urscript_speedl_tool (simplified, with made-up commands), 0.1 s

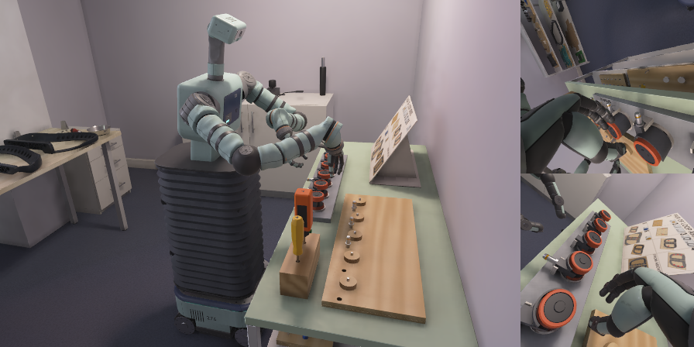R 238 552 1249, -6 100 -5, 57 8 82, 31, tips 12 18 104, 20 61 106, 5 61 105. L 135 545 1363, 79 55 -25, 50 -35 79, 30, tips 13 -18 104, 20 -61 105, 5 -61 105. Base. Camera 661, -2 40 92, 100 5 0

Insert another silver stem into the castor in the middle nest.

right: speedl(in_tool([-0.104, -0.070, 0.005, -0.09, -0.05, -0.31]), a=5)
right: rq_move(158)
right: set_thumb([0.000, 0.000, 0.000])
right: set_index([0.000, 0.000, 0.000])
right: set_middle([0.000, 0.000, 0.000])
left: speedl(in_tool([-0.011, 0.102, 0.042, 0.17, 0.85, -0.73]), a=5)
left: rq_move(158)
left: set_thumb([0.000, 0.000, 0.000])
left: set_index([0.000, 0.000, 0.000])
left: set_middle([0.000, 0.000, 0.000])
set_base([0.000, 0.000, 0.00])
